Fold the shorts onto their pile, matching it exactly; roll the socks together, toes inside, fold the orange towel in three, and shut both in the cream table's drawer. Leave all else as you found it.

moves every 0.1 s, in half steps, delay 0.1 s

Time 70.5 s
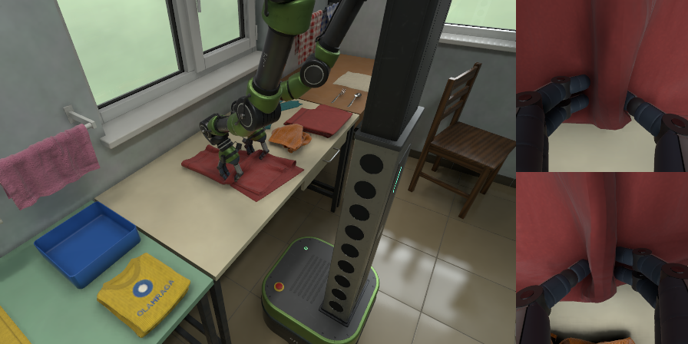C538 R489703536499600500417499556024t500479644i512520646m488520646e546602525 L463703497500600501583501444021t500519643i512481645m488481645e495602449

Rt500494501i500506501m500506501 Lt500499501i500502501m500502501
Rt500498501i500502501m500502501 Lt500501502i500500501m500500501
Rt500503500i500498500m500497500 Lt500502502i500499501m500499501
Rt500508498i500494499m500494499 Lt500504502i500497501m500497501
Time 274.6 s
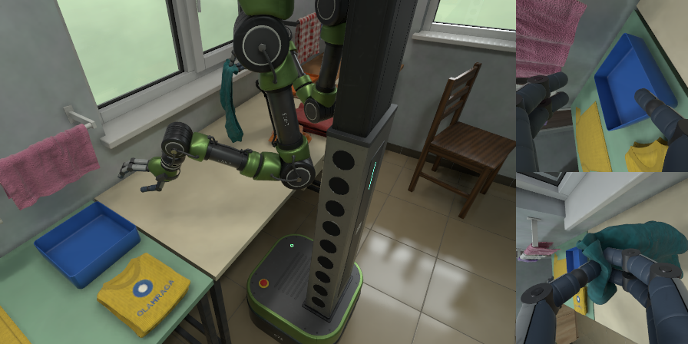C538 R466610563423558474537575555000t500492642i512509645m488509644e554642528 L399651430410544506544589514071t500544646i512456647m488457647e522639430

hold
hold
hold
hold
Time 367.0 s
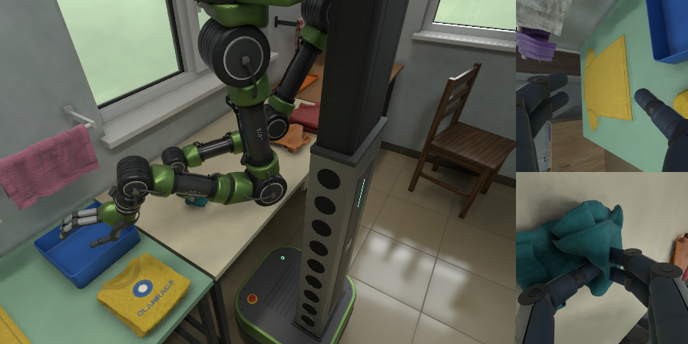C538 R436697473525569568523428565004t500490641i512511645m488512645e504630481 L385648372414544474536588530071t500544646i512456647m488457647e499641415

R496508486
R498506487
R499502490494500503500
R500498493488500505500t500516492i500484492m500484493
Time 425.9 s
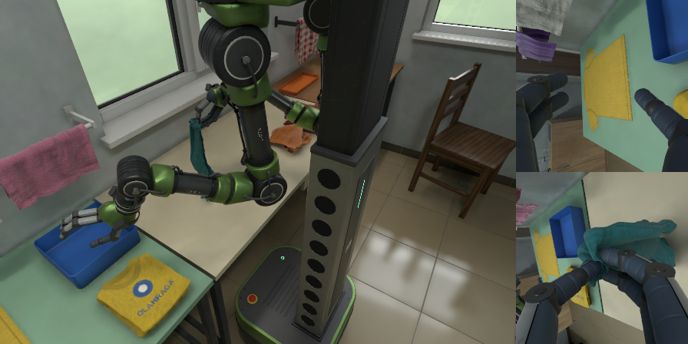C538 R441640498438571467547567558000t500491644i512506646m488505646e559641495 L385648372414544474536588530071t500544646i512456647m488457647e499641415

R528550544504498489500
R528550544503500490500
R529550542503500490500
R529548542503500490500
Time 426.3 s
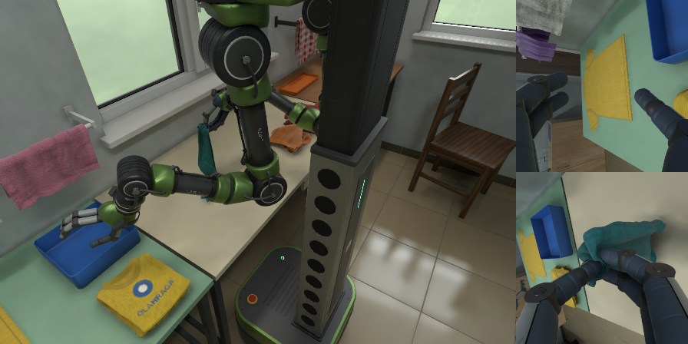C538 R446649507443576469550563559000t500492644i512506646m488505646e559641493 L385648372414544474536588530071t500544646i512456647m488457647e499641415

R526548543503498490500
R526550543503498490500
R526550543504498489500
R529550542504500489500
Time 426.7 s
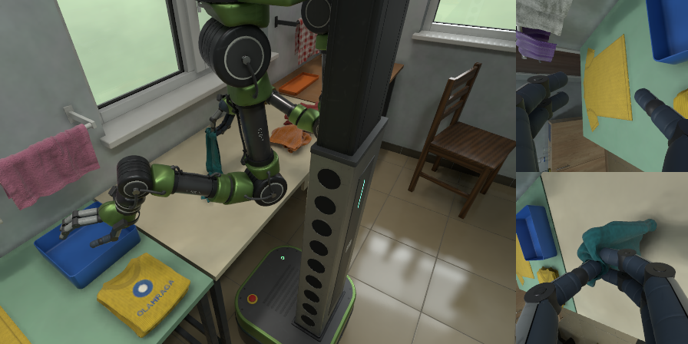C538 R450657513447579469553559561000t500492644i512506646m488505646e558641492 L385648372414544474536588530071t500544646i512456647m488457647e499641415

R529550542504500489500
R529550542503500490500
R528548544503498490500
R528548544502498489500
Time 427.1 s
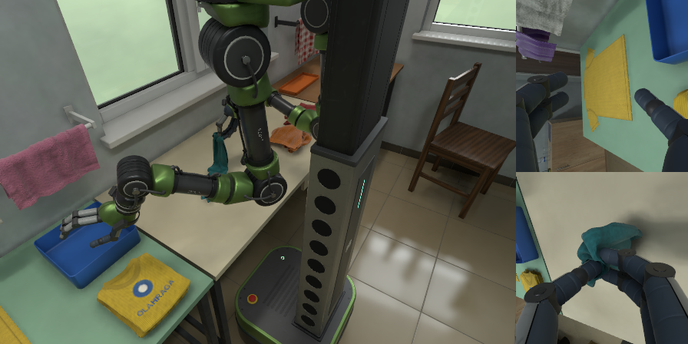C538 R456668522453583471557554562000t500492644i512506646m488505646e555642492 L385648372414544474536588530071t500544646i512456647m488457647e499641415

R528548544502498489500
R529550542502498489500
R529550542503498490500
R526548543503498490500
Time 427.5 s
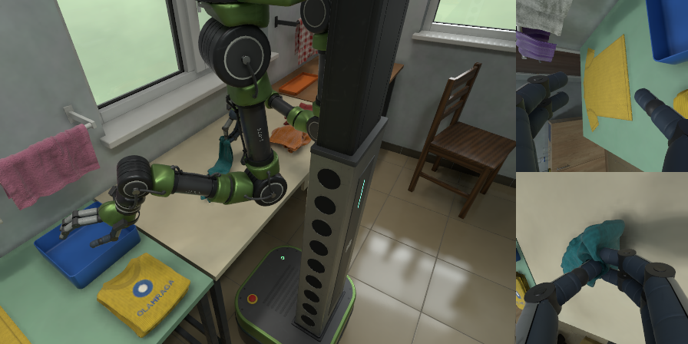C538 R461676529458586471559550563000t500492644i512506646m488505646e552642493 L385648372414544474536588530071t500544646i512456647m488457647e499641415

R527548541504500489500
R529550542503500488500
R529550542502500489500
R529550542502500489500
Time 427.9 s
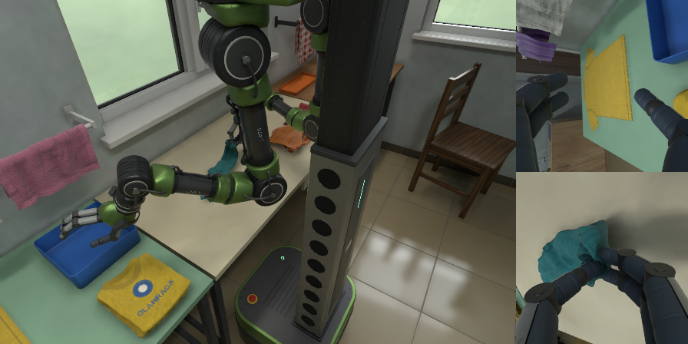C538 R466687538465589472562545564000t500492644i512506646m488505646e548642497 L385648372414544474536588530071t500544646i512456647m488457647e499641415

R527550541503500490500
R526546538503502490500
R525542533503502490500
R519532527
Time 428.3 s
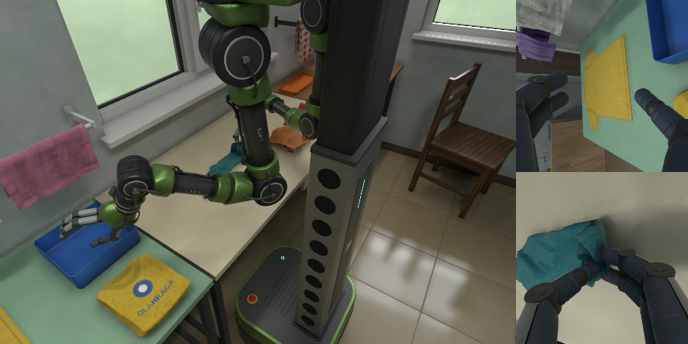C538 R471696545470591473565540564000t500492644i512506646m488505646e546642500 L385648372414544474536588530071t500544646i512456647m488457647e499641415

R515524518503500495500
R510514510
R504506505501500498500
R502500501
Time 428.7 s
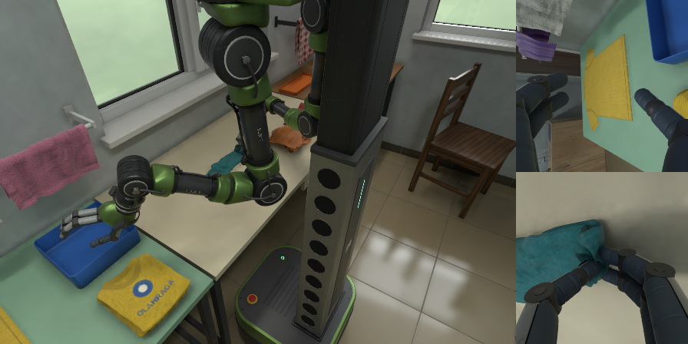C538 R473700549473593474566538565000t500492644i512506646m488505646e545642502 L385648372414544474536588530071t500544646i512456647m488457647e499641415

hold
hold
hold
hold
R501498498
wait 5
R503498499501500498500
R503498502502500497500m500481490
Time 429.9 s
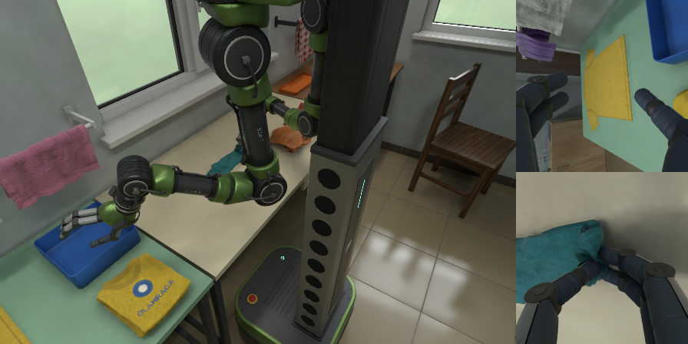C538 R473700549473593474566537565000t500492644i512506646m488505646e545642502 L385648372414544474536588530071t500544646i512456647m488457647e499641415

R505500503505498496500t500518491i500487494m500486493
R504500505506496494500t500504498i500498498m500499498
R506500506508496493500t500495501i500506501m500507501
R506498506508496493500t500494502i500507501m500508501
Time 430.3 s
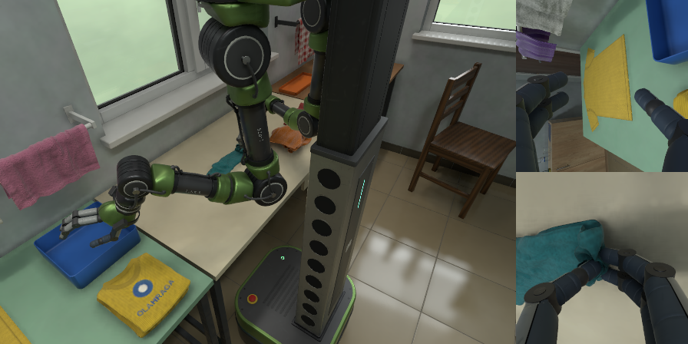C538 R474700549476594476567534567000t500491644i512507646m488506646e545642502 L385648372414544474536588530071t500544646i512456647m488457647e499641415

R507498504508498493500t500490502i500510501m500511501
R507498504507498492500t500493501i500506500m500507500
R507498504507498492500t500494500i500506500m500506500
R505498503507498492500i500503500
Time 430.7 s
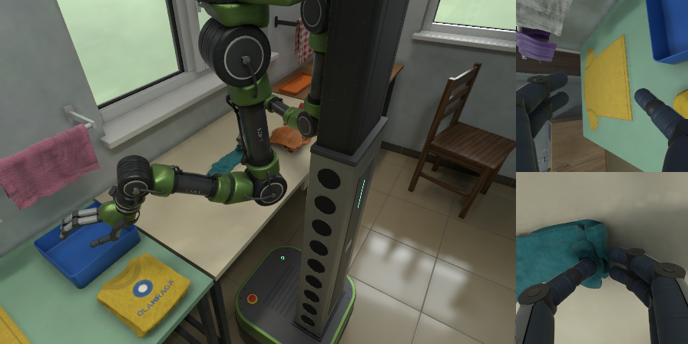C538 R475700550480596480567528569016t500483646i512516647m488516647e545642502 L385648372414544474536588530071t500544646i512456647m488457647e499641415

R505496503508500493500t500496500i500504500m500504500
R505496503508500493500i500504500m500504500
R505496503508500493500t500496500i500505500m500504500
R503496502506500494500t500497500m500504500
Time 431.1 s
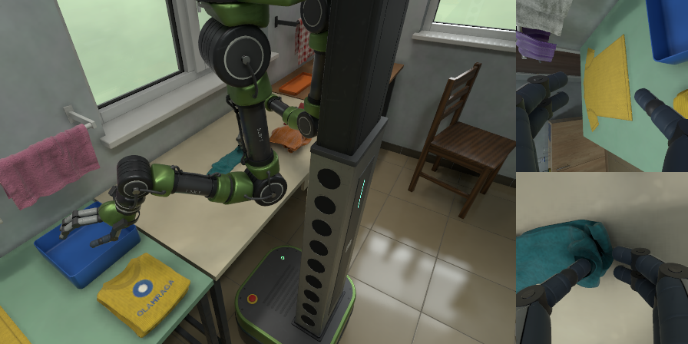C538 R476700552486598485568521571025t500478646i512520647m488521647e545642502 L385648372414544474536588530071t500544646i512456647m488457647e499641415

R503494502506500494500t500495500i500504500m500504500
R505494503506500494500i500503500
R505492503506500494500t500495500i500505500m500505500
R506490501506500494500
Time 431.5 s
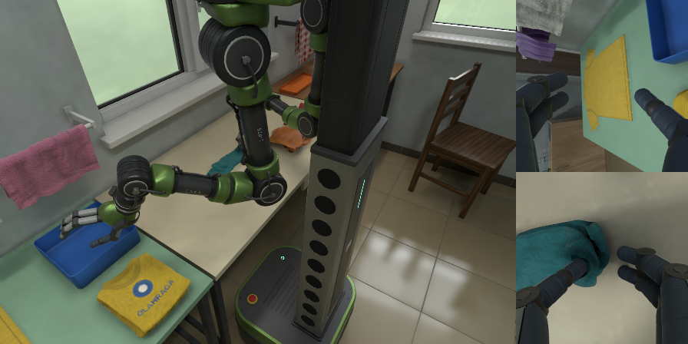C538 R476699552490599489568515571034t500473646i512525647m488525647e545642501 L385648372414544474536588530071t500544646i512456647m488457647e499641415

R504486500505500496500t500496500i500505500m500505500
R503482502505500496500
R503478502504500498500t500495500i500505500m500505500
R503476502504500498500t500497500i500503500m500503500
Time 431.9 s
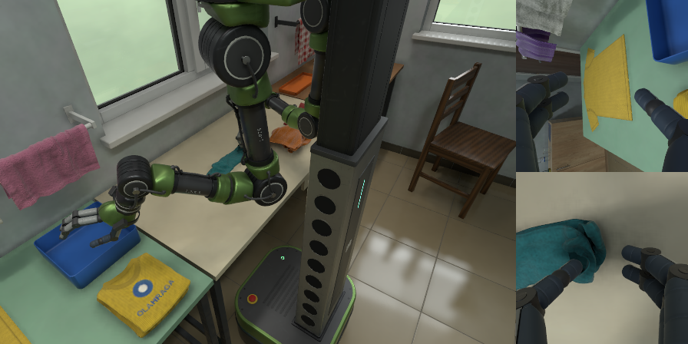C538 R477697553493599492569511572044t500469646i512530647m488530647e545642501 L385648372414544474536588530071t500544646i512456647m488457647e499641415

R503474502504500498500t500495500i500505500m500505500
R504476500504500498500
R504478500504500498500t500497500m500504500
R503484499i500502500m500502500
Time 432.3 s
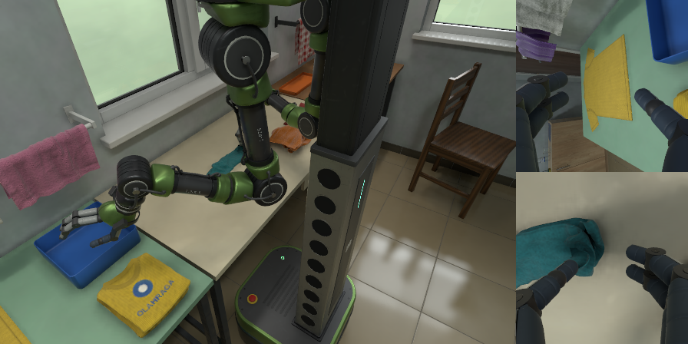C538 R477693553494600494569508572052t500465646i512534647m488534647e545642501 L385648372414544474536588530071t500544646i512456647m488457647e499641415

R500490500501500498500
hold
Rt500499500
hold
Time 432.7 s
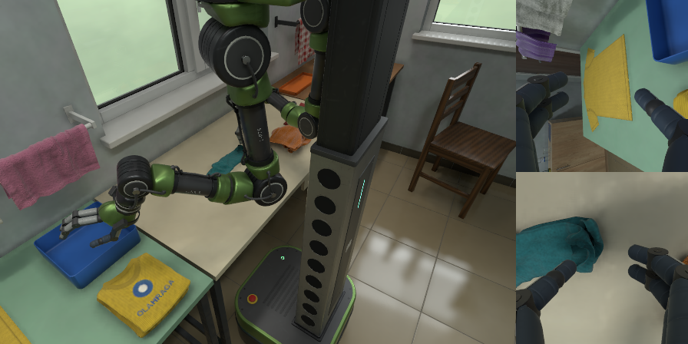C538 R477691553495600495569507572055t500464646i512536647m488536647e545642501 L385648372414544474536588530071t500544646i512456647m488457647e499641415

hold
R494492490500498500500t500499500i500501500m500501500
R486486480500494500500t500497500i500503500m500503500
R475478467500490500500
R467472458502486501500t500497500i500504500m500504500
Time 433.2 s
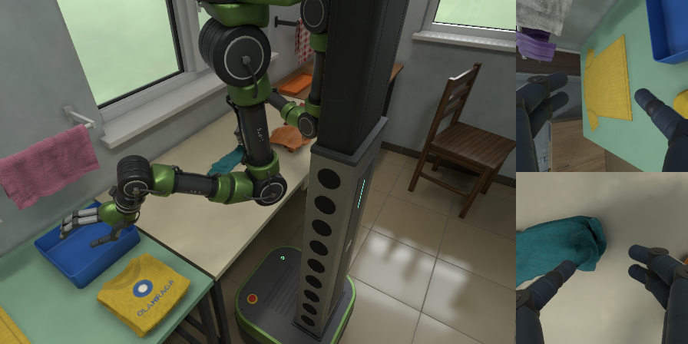C538 R476690552496600495568507573057t500462646i512536647m488536647e545642501 L385648372414544474536588530071t500544646i512456647m488457647e499641415

R457470446503482499500t500496500i500504500m500504500
R455470437501480498500i500504500m500504500
R454476432501480498500t500496500i500504500m500504500
R455484430501480498500t500496500i500504500m500504500
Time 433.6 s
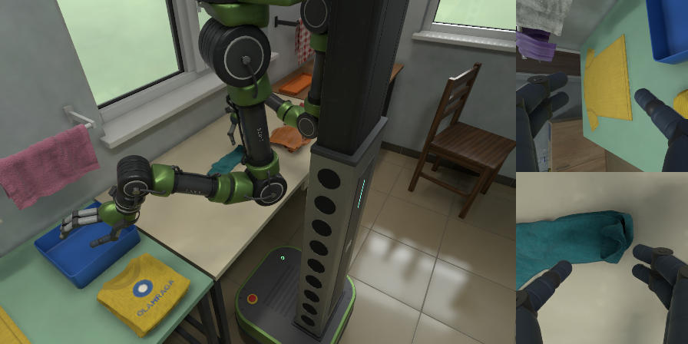C538 R468684541497600496559505581066t500458646i512541647m488541647e544642502 L385648372414544474536588530071t500544646i512456647m488457647e499641415

R457490427503480499500
R458494425503480499500t500497500i500503500m500503500
R460494422502480501500
R461496420502478501500t500497500i500503500m500503500
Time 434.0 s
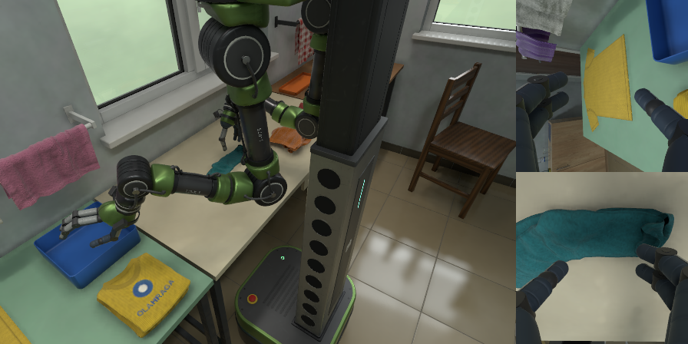C538 R460683528499600498548503588073t500454646i512544647m488544647e542642502 L385648372414544474536588530071t500544646i512456647m488457647e499641415

R463496419503478499500
R466498418503478499500t500497500i500503500m500503500
R468498419501480498500
R471500419501480498500i500502500m500502500
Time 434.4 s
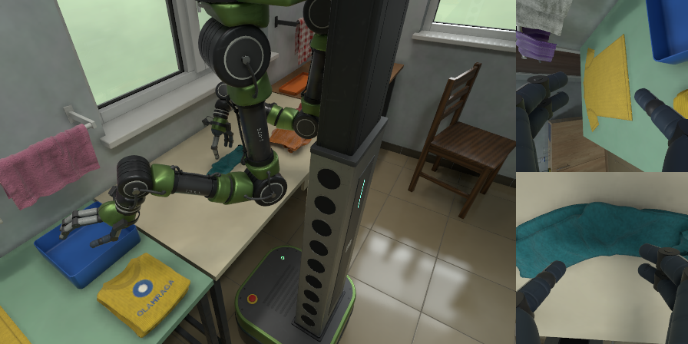C538 R453682513500600500536500593079t500451646i512547647m488547647e539642503 L385648372414544474536588530071t500544646i512456647m488457647e499641415

R472502420500480500500
R477506420500480500500t500499500
R482512418499482502500i500501500m500501500
R485516418499482502500t500499500
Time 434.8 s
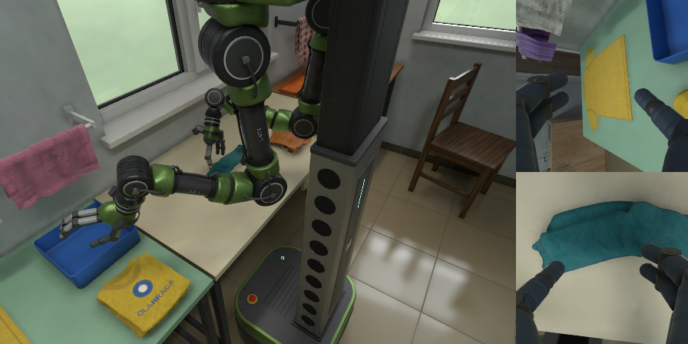C538 R448683501501600500525499597081t500450646i512548647m488548647e536642502 L385648372414544474536588530071t500544646i512456647m488457647e499641415

R488520421499482502500i500501500m500501500
R491520428499484502500i500501500
R496518442497488501500
R499512458498490499500
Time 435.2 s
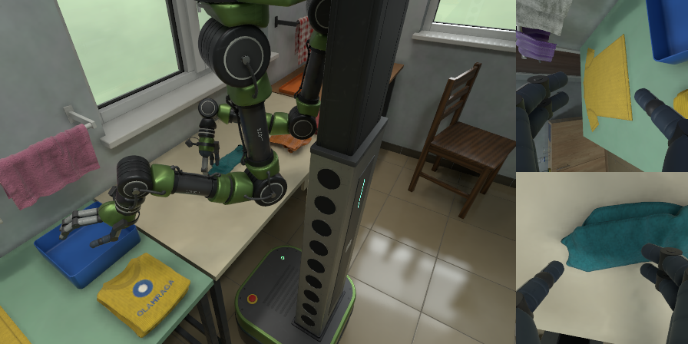C538 R445686486500600501514499599082t500450646i512549647m488549647e533641501 L385648372414544474536588530071t500544646i512456647m488457647e499641415

R500506477
hold
hold
hold
